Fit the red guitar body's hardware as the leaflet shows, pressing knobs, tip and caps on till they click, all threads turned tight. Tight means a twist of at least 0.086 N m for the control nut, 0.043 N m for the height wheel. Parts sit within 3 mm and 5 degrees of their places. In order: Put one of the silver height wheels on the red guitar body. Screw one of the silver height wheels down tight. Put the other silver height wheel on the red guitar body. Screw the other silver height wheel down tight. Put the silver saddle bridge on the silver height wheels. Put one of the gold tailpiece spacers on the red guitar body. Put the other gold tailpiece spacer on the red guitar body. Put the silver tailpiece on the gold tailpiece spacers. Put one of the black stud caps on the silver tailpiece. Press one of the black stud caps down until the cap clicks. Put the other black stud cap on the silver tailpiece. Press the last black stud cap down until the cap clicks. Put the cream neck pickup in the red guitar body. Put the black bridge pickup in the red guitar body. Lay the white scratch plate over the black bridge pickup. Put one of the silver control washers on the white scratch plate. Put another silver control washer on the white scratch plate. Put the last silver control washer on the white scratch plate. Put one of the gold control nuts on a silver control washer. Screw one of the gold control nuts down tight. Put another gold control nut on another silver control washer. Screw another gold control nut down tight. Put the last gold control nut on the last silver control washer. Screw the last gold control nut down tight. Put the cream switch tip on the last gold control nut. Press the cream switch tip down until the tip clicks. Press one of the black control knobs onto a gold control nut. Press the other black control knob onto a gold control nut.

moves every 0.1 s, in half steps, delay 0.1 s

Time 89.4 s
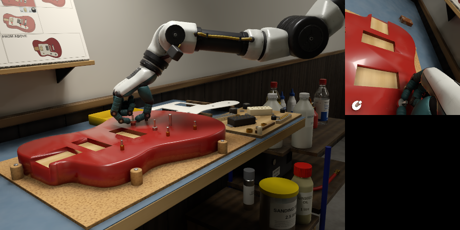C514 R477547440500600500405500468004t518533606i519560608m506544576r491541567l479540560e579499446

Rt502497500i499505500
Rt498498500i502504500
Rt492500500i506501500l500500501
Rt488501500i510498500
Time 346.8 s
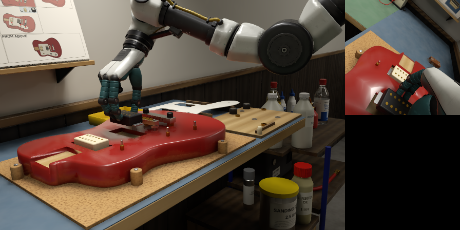C514 R476536423500600500434500425033t516523625i524570626m506570625r490543556l478542551e557503407

hold
hold
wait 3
R504496497
hold
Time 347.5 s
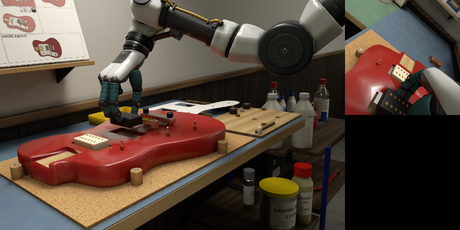C514 R476537423500600500434500425033t516523625i524570626m506570625r490543556l478542551e558503406

hold
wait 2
R500498498
R500502500
R502502500500498500500
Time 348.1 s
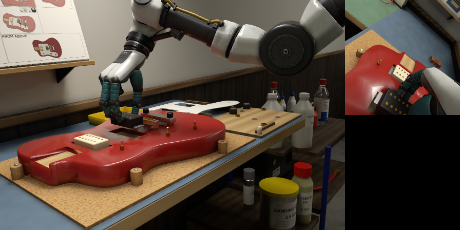C514 R476537423500600500434500425033t516523625i524570626m506570625r490543556l478542551e558503406

R502504500
R502504498
R500506498
R500506498
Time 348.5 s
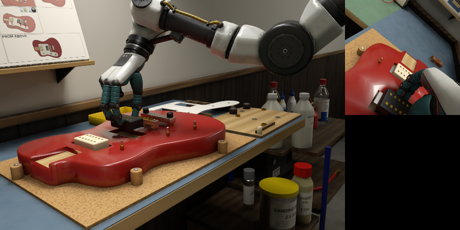C514 R476539424500600500434500425033t516523625i524570626m506570625r490543556l478542551e558503407

R500508496
R502508496
R502508496
R502506498
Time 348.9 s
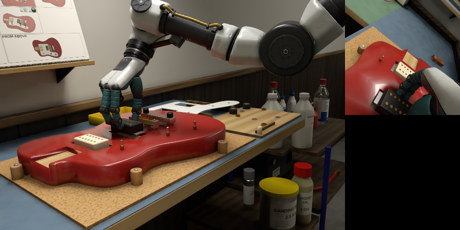C514 R476541424500600500434500425033t516523625i524570626m506570625r490543556l478542551e558504406

R502506498
R502506498
R500506498
hold
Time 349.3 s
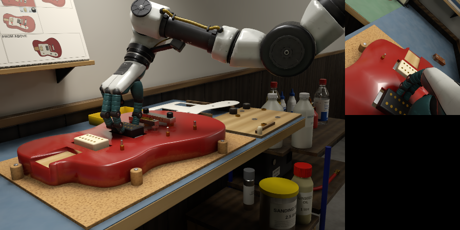C514 R476543424500600500434500425033t516523625i524570626m506570625r490543556l478542551e558504406

hold
R502494496
hold
R502496496t501521494i498488497m500491497
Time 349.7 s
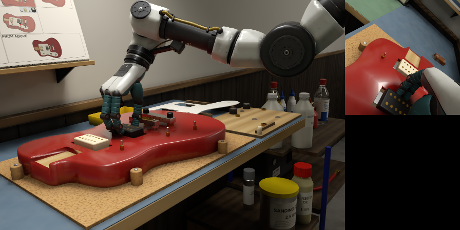C514 R476544424500600500434500425033t516523625i524570626m506570625r490543556l478542551e558504406

Rt500509498i499495499m500496499
Rt500499500i500501500m500501500
Rt500498500i500503500m500503500
Rt501496500i500505500m500504500
